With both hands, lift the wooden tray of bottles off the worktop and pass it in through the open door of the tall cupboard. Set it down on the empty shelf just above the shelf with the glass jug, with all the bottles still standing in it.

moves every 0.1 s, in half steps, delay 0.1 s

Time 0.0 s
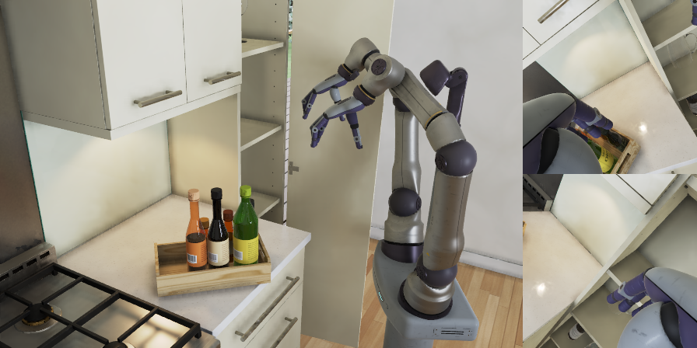C523 R554622666500600500404500527106t516488636i528615637m506616638r482616634 L556621596499600500597501474105t517512636i528385637m506384638r482384634

hold
Rt508504502i500504499m500501500
Rt541529501i502517492m500512499r500505499
Rt564562486i503527485m500527494r498516494
Rt556590463i504538472m500542482r497530486
Rt513597448i503527477m500540477r497530483
Rt486569459i502515485m500524484r497528478
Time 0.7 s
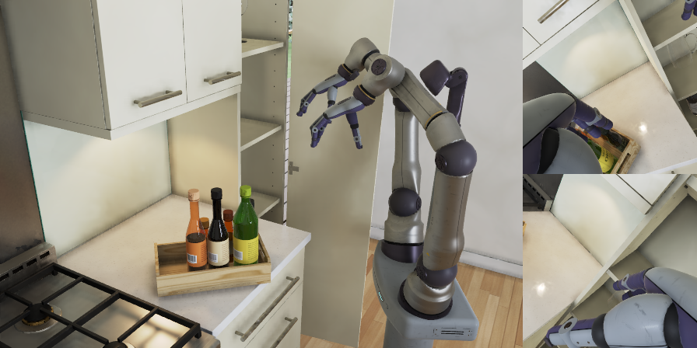C523 R554622666500600500404500527074t586559615i532648617m505650628r480638625 L556621596499600500597501474105t517512636i528385637m505384638r482384634

Rt478536478i500503496m500513488
Rt484514491i500503497r499509490
Rt491506497r500504496 Li500501500r500501500
R499502498 L499502502502502499500t500494501i499506501m500506500r501506500
R496506495496498501500 L495508505504506501500t500489501i499511501m500512500r501512500
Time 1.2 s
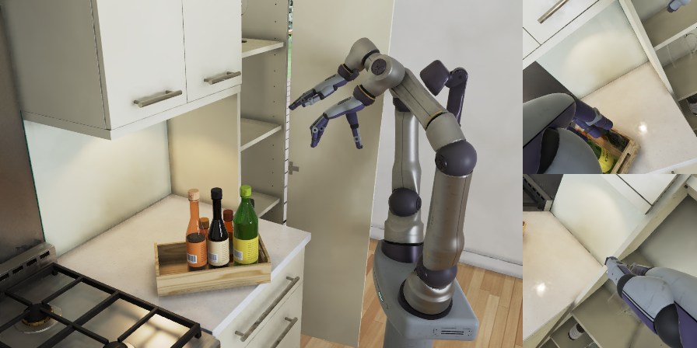C523 R554622666500600500404500527034t562614582i533659606m506670611r478660606 L556621596499600500596501474105t517512636i528386637m505384638r482385634

R492516488492498500500i500501499 L491518513507512502500t500488501i499513500m500512500r501512500
R489526482488498501500i500500499 L487528520513518501500t500488500i499511500m500512500r501512500
R484532473482498503500 L481536528519522501500t500489500i499510500m500512500r501512500
R483538467476498503500 L480542533524524504500t500489500i499512500m500512500r501512500
R480542464473500501500 L476548534528524505500t500488500i499511500m500512500r501512500
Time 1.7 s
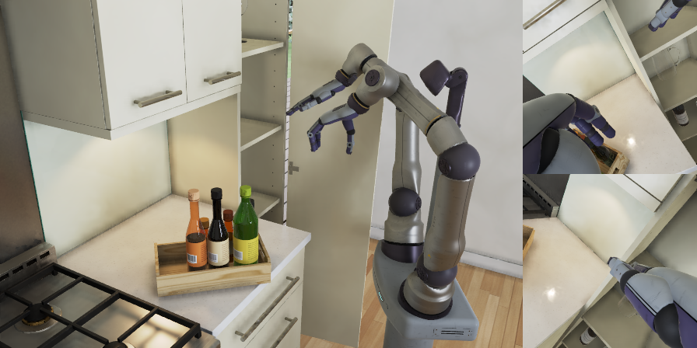C523 R551627661499600491403502525034t561614582i533659605m506670611r478661606 L553626601499600509592504461077t517496637i527402638m505401638r484401634

R481542462471500502500i500500501 L475548536531522506500t500489500i499511500m500512500r501512500
R481542460469502502500 L474548534533516507500t500491500i499512500m500512500r501512500
R482542457467504501500 L474548534537512506500t500491500i499512500m500512500r501512500
R481540455465504499500 L471546531539506506500t500491500i499506500m500505500r500505500
R482538457463506500500i500501499 L471546529539500506500t500490500i499506500m500505500r500505500
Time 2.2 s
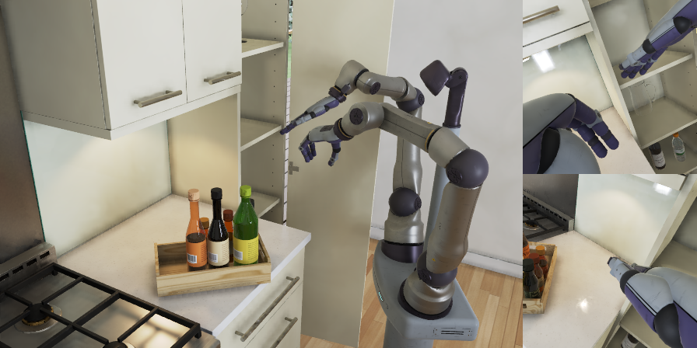C523 R546640648499592461403509524034t561614582i533659606m506670611r478661606 L545641613498591541582525449040t517479637i525422638m506422638r486422634

R482536459463508500500i500500499 L471546523537494504500t500497499i500505499r500503500
R483534461462510498500 L467544517535490505500t501485496i499513497m500508498
R483532461463510496500 L464544512533486505500t500499500i500502500m500501500
R484528463463510496500 L465544510528482505500t501489498i500505499m500503499
R484526465463512496500 L466544505524478504500t499505502i500494502m500498501
